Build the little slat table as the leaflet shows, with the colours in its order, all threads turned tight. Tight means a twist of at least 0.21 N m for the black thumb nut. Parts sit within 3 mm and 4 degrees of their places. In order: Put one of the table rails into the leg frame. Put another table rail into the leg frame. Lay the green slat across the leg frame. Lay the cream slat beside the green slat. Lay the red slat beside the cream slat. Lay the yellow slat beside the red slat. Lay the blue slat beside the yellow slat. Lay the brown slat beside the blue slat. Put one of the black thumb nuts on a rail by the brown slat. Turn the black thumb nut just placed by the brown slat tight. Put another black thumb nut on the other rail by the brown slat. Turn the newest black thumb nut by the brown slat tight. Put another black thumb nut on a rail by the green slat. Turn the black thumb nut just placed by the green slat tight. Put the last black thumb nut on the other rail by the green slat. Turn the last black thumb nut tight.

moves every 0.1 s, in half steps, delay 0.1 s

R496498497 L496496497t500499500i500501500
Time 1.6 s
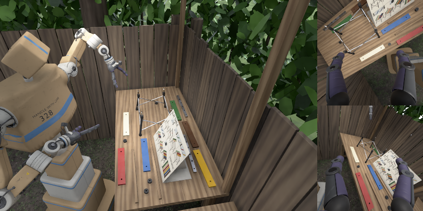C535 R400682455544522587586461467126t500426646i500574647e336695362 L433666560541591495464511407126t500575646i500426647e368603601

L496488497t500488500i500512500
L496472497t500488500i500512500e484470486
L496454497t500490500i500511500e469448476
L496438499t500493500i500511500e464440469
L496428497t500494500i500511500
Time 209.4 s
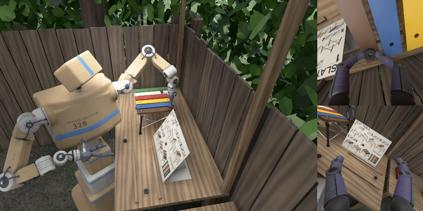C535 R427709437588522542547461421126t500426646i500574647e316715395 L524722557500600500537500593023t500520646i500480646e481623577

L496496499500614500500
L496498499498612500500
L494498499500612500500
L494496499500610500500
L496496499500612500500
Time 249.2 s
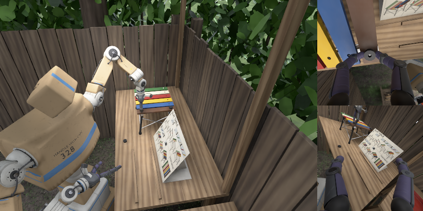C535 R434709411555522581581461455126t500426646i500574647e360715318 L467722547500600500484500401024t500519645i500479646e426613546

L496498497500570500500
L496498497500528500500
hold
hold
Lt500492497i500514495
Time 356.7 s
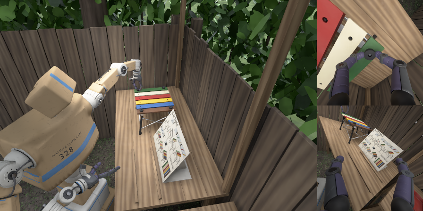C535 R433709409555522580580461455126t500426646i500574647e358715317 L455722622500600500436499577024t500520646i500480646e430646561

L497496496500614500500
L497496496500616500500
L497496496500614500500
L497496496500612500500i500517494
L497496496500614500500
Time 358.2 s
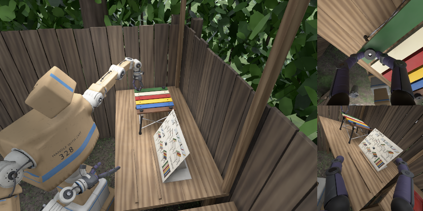C535 R433709409555522580580461455126t500426646i500574647e358715317 L455722622500600500571500429024t500520646i500480646e424654565

L495498495500614500500
L495496495500616500500
L495496495500616502500
L495498495500616502500
L495498495500614500500
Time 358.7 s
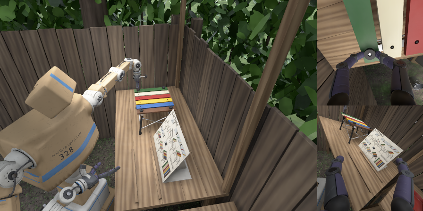C535 R433709409555522580580461455126t500426646i500574647e358715317 L455722621499600500477500403024t500520646i500479646e423658566

L494496497500608500500
L496496497500568500500
hold
hold
hold
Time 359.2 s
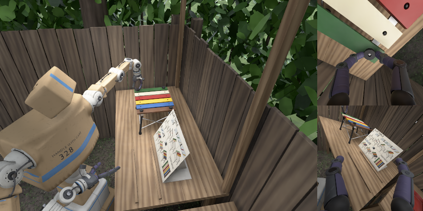C535 R433709409555522580580461455126t500426646i500574647e358715317 L455722621500600500432500426024t500519646i500479646e423659566

L496496497500500500500t500494498i500510497
L496496497500502500500t500499500i500501500
Lt500502500i500498500
L497498496500492500500t500504500i500496500
L496498497500452500500
L496496497500410500500
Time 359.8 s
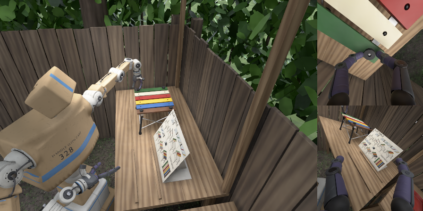C535 R433709409555522580580461455126t500426646i500574647e358715317 L455723621500600500436500423031t500523646i500475647e423659566

L496496497500388500500t500502500
L496496497500382500500t500502500e500498498
L496496497500382498500t500502500
L496496497502382498500
L496496497502382500500
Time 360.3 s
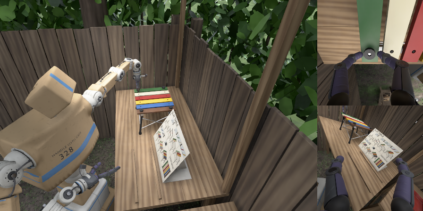C535 R433709409555522580580461455126t500426646i500574647e358715317 L455722621500600500540500409035t500526646i500474647e424656565

L496496497500382500500
L496496497500384500500
L496496497500382500500
L498496498500382500500
L498496498500384498500
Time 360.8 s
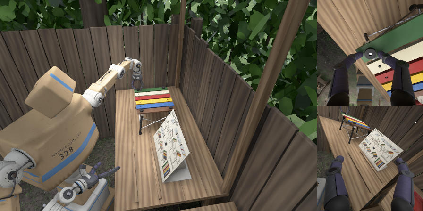C535 R433709409555522580580461455126t500426646i500574647e358715317 L455723621499600499599501490036t500526646i500474647e426651564

L498496498502382500500
L496496497502384500500
L496496497500384500500
L496496499500384500500
L496496499500382500500
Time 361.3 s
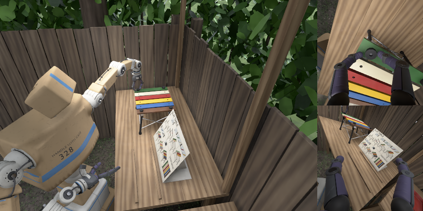C535 R433709409555522580580461455126t500426646i500574647e358715317 L455723621500600500557500582036t500526646i500474647e428645562

L496496497500384500500
L498496498500386500500
L496496497500384500500
L496496497502382502500
L496496497500380502500
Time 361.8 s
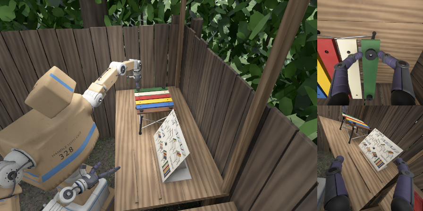C535 R433709409555522580580461455126t500426646i500574647e358715317 L455722621500600500457500590036t500526646i500474647e429645561

L496498497500384500500e508516499
L496498499500392500500
L496496497500430500500
L494496497500472500500
hold
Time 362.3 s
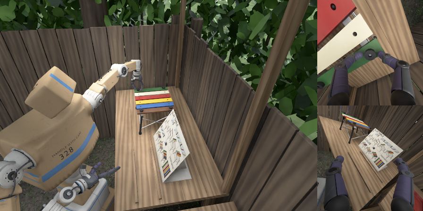C535 R433709409555522580580461455126t500426646i500574647e358715317 L455722621500600500407500538036t500526646i500474647e430648561

L496496497
Lt500495500i500505500
hold
Lt500495500i500505500
Lt500495500i500505500
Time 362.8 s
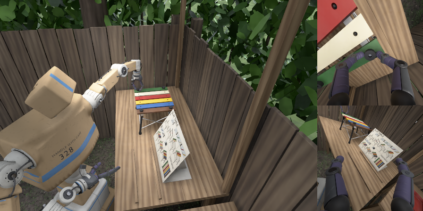C535 R433709409555522580580461455126t500426646i500574647e358715317 L455722621500600500408500538026t500521646i500479647e430648561

Lt500496499i500507498
Lt500486494i500522491
Lt500477489i500534482
Lt500475487i500537479
L496496497500508500500t500475488i500538480
L496496497500544500500i500537480
L496496497500584500500
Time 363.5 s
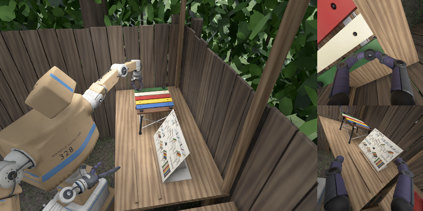C535 R433709409555522580580461455126t500426646i500574647e358715317 L455723621500600500410500543022t500519645i500480646e430647561

L496496497500606500500
L498496498500610500500
L498496498500610498500
L499496496500612498500
L499496496500612500500
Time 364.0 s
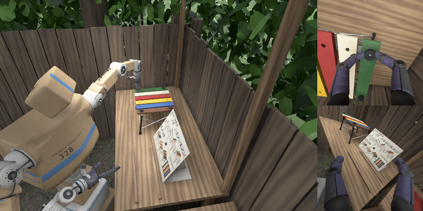C535 R433709409555522580580461455126t500426646i500574647e358715317 L455723622500600500482500598022t500519645i500481646e428644562

L499496496500612500500
L499496496500610500500
L497496494500612500500
L497496494500612500500
L497496494498608500500e490530511
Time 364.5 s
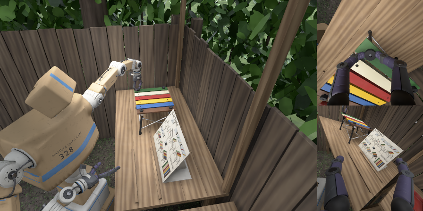C535 R433709409555522580580461455126t500426646i500574647e358715317 L455723622499600501573500568022t500520645i500481646e428645562

L497496494498584500500
L497496494498560500500
L497496494500544498500
L497496494500542498500
L497496494500542500500
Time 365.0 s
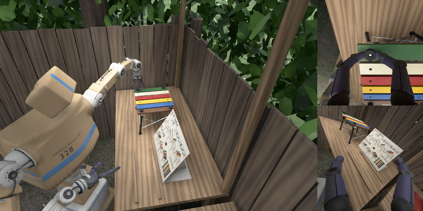C535 R433709409555522580580461455126t500426646i500574647e358715317 L455723622500600501599500512022t500520645i500481646e426649563

L497496494498540500500
L497496494498540500500
L497496496500540500500
L497496496500542500500
L497496494500542500500
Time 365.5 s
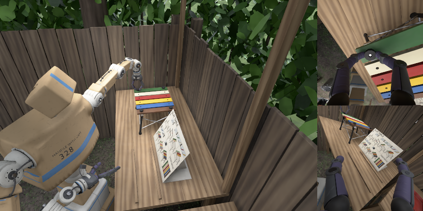C535 R433709409555522580580461455126t500426646i500574647e358715317 L455723622500600500597500476022t500520645i500481646e425652564

L497496494500542500500
L497496496500540500500
L497496496500542500500
L497496496500542500500
L495496493500542500500
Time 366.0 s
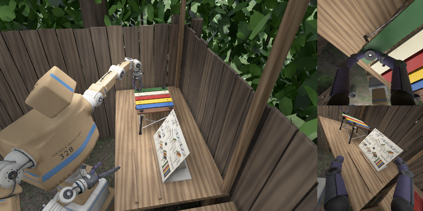C535 R433709409555522580580461455126t500426646i500574647e358715317 L455723622500600500581500441022t500520645i500481646e424655565

L495496495500540500500
L495496495500530500500
L495496495500520500500
L495496495500516500500
L495496495500514500500
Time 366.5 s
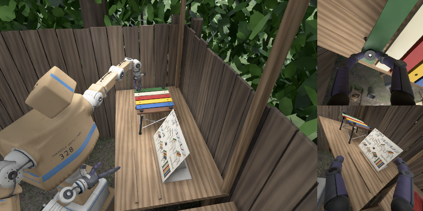C535 R433709409555522580580461455126t500426646i500574647e358715317 L455723622500600500562500422022t500520645i500481646e424655565

L495496495500514500500
L495496495500514500500
L497496496500498500500
hold
hold
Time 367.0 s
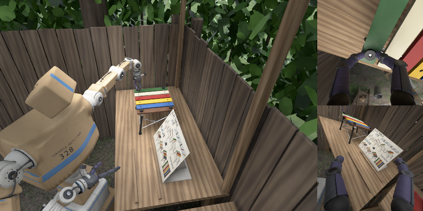C535 R433709409555522580580461455126t500426646i500574647e358715317 L455723622500600500558500419022t500520645i500481646e424656565

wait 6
Lt500479491i500530486
Lt500492497i500512496
Lt500501500i500499500
Lt500503500i500498500
Lt500505500i500497500
hold
Lt500502500i500498500
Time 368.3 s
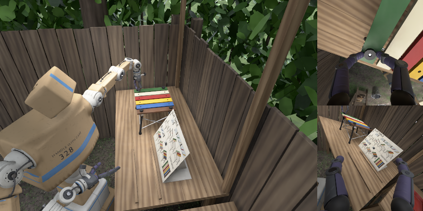C535 R433709409555522580580461455126t500426646i500574647e358715317 L455723621500600500558500419031t500524645i500477647e424656565

Li500498500
Lt500501501i500498500
Li500498500
hold
Lt500501500
hold
Lt500504500i500496500
L496492497t500516500i500484500
L496484497t500522500i500478500
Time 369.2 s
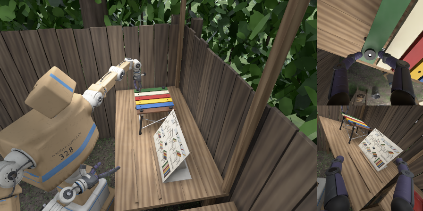C535 R433709409555522580580461455126t500426646i500574647e358715317 L455723621500600500558500419047t500533646i500469647e424656565

L496476497
L496470497
L493456493500498500500
L487442488500496498500
L471434474497482494500
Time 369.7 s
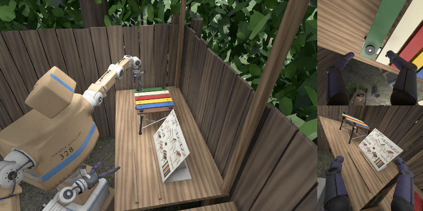C535 R433709409555522580580461455126t500426646i500574647e358715317 L454714621500600501559500420082t500550646i500452647e423649565

L455436458493466489500
L452446447490454487500
L461456444488446486500
L475468444489444492500
L485474448492446501500
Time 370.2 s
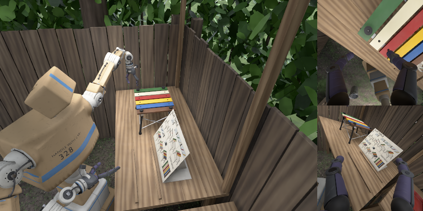C535 R433709409555522580580461455126t500426646i500574647e358715317 L446701609511599496586488450082t500550646i500451647e423625556

L491478448497450510500
L493482449500454514500
L494488455502460514500
L495492465504468513500
L495494477503478508500
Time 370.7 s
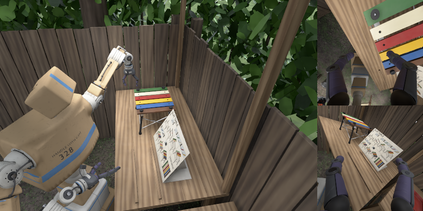C535 R433709409555522580580461455126t500426646i500574647e358715317 L444698597502600500599498487082t500550646i500451647e435616541

L495496489501486504500
L496496497
hold
hold
hold
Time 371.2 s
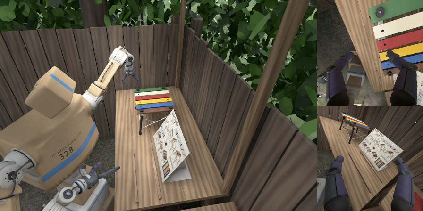C535 R433709409555522580580461455126t500426646i500574647e358716317 L444698596500600501600500493082t500550646i500451647e436615540

hold
hold
L498498500
hold
hold
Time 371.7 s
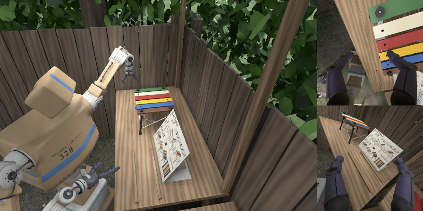C535 R433709409555522580580461455126t500426646i500574647e358715317 L444698596500600501600500493082t500550646i500451647e436615540

hold
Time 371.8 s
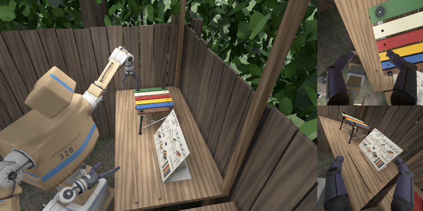C535 R433709409555522580580461455126t500426646i500574647e358715317 L444698596500600501600500493082t500550646i500451647e436615540

L496496499
done
